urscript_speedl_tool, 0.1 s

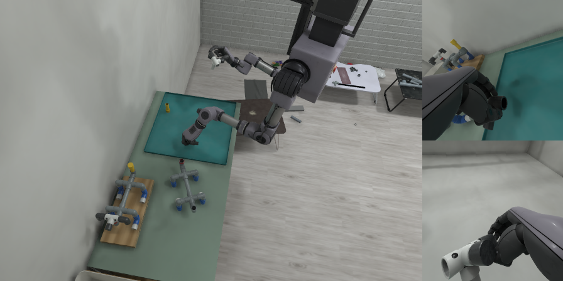R 38 1065 1365, -95 -4 -31, -20 -69 70, 26, tips 12 27 123, 22 70 126, 5 66 127, -12 43 55, -28 40 51. L -82 1328 924, 0 100 0, 87 0 49, 27, tips 15 -23 125, 22 -64 125, 5 -67 125, -12 -43 55, -28 -40 51. Base. Camera 1428, 2 82 57, 100 -3 0

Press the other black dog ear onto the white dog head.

speedl(in_tool([0.000, 0.000, 0.000, 0.00, 0.00, 0.00]), a=5) # right
rq_move(227) # right
set_thumb([0.000, 0.000, 0.000]) # right
set_index([0.000, 0.000, 0.000]) # right
set_middle([0.000, 0.000, 0.000]) # right
set_ring([0.000, 0.000, 0.000]) # right
set_little([0.000, 0.000, 0.000]) # right
speedl(in_tool([0.000, 0.000, 0.000, 0.00, 0.00, 0.00]), a=5) # left
rq_move(223) # left
set_thumb([0.000, 0.000, 0.000]) # left
set_index([0.000, 0.000, 0.000]) # left
set_middle([0.000, 0.000, 0.000]) # left
set_ring([0.000, 0.000, 0.000]) # left
set_little([0.000, 0.000, 0.000]) # left
set_base([0.000, 0.000, 0.00])
